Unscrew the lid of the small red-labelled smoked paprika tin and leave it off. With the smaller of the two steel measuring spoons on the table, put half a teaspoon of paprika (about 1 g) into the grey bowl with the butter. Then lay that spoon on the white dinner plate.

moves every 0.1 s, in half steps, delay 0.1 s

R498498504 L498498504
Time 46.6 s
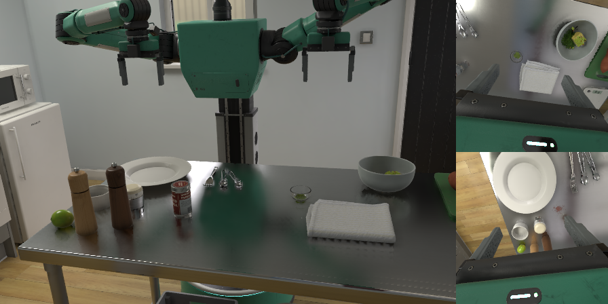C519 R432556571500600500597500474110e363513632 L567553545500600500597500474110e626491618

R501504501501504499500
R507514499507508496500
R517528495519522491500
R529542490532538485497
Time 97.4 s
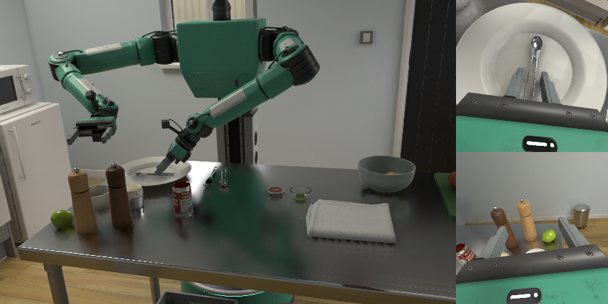C519 R392590540497513401400500503090e340549663 L434630583430571501502500600030e552543568

L501408501e498410504
L501414504e497416508
L503444503e498442507
Le496470504
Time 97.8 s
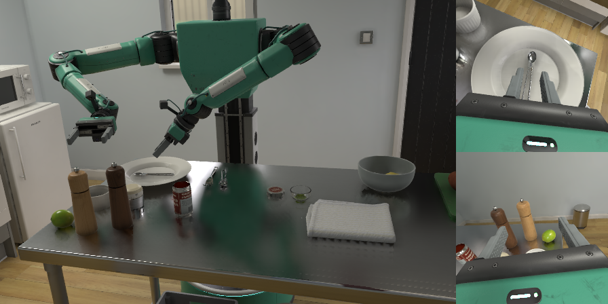C519 R392590541497513401400500503090e340549663 L434611583430571501502500600030e552524569

hold
L501500501499500501500
hold
L503498503
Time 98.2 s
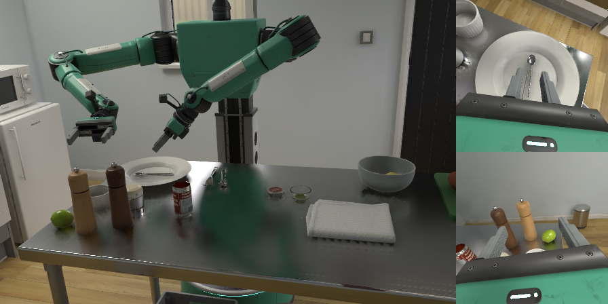C519 R392590540497513401400500503090e340549663 L434610583430571501502500600030e552524569

hold
hold
hold
hold
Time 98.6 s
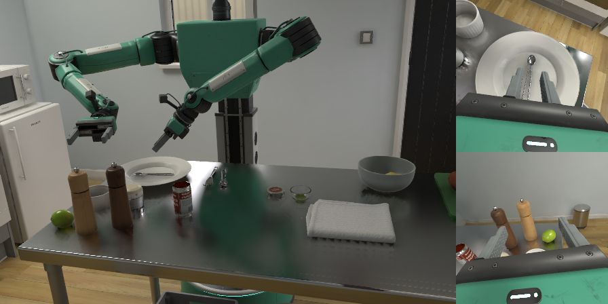C519 R392589541497513401400500503090e340549663 L434610583430571501502501600030e552524569

L503498503
hold
hold
hold
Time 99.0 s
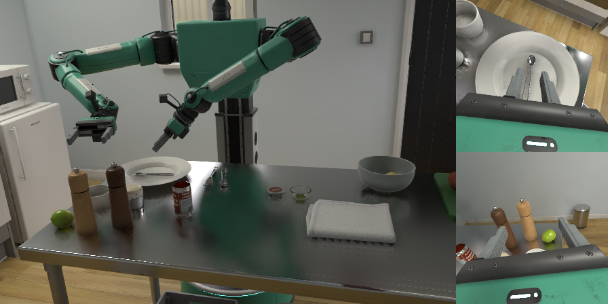C519 R392590541497513401400500503090e340549663 L434610583430571501502501600030e552525569

done
